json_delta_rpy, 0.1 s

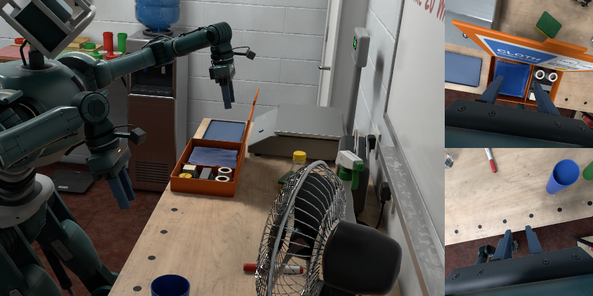R 366 -334 1067, 34 1 -94, 0 -100 0, 28. L 503 286 1105, 20 -2 -98, -1 -100 2, 64. Base. Camera 685 -1337 1612, -11 92 -38, 99 14 4

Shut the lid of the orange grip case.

{"left": {"position": {"x": 11.5, "y": -10.6, "z": 16.0}, "rotation": {"roll": 0.6, "pitch": -0.8, "yaw": 0.3}, "grip": 0.69}}
